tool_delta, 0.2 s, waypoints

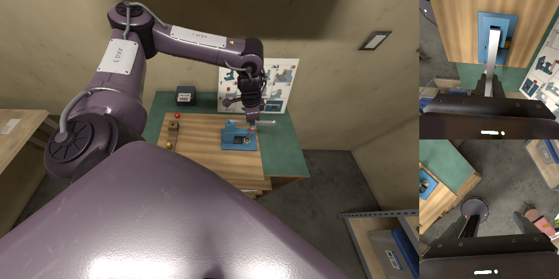R 459 262 17, 0 100 0, 77 0 -64, 110. L 182 482 373, 27 96 -1, 4 -1 100, 14. Base. Head 40 59. Camera 685, 0 86 51, 100 0 0

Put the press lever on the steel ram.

R500500500500500500500 L501500504500500500487 B500500500
